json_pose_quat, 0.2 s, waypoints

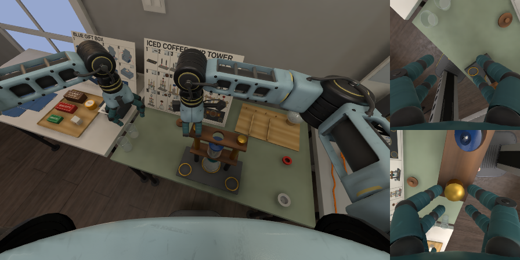R 402 10 1066, 0 0 -100, -100 1 0, 36, tips 18 -26 131, 19 26 131, -19 25 131, -19 -25 131. L 464 240 1051, 0 0 -100, 50 -87 0, 62, tips 19 39 131, 19 -39 131, -19 -39 131, -19 39 131. Base. Head 0 58. Camera 124 2 1497, 53 0 -85, 0 -100 0
{"right": {"position": [0.402, 0.010, 1.066], "rotation": [0.001, 0.704, -0.710, 0.000], "gripper": 0.036, "thumb": [0.018, -0.026, 0.131], "index": [0.019, 0.026, 0.131], "middle": [-0.019, 0.025, 0.131], "ring": [-0.019, -0.025, 0.131]}, "left": {"position": [0.464, 0.240, 1.051], "rotation": [0.000, 0.966, 0.260, -0.002], "gripper": 0.062, "thumb": [0.019, 0.039, 0.131], "index": [0.019, -0.039, 0.131], "middle": [-0.019, -0.039, 0.131], "ring": [-0.019, 0.039, 0.131]}, "base": [0.000, 0.000, 0.000], "head": [0.001, 1.012]}

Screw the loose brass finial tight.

{"right": {"position": [0.389, 0.006, 1.066], "rotation": [-0.001, 0.904, -0.427, -0.002], "middle": [-0.019, 0.026, 0.131], "ring": [-0.019, -0.026, 0.131]}, "left": {"position": [0.464, 0.240, 1.052], "rotation": [-0.001, 0.966, 0.260, -0.001], "gripper": 0.063, "index": [0.019, -0.040, 0.131]}, "head": [-0.001, 1.010]}
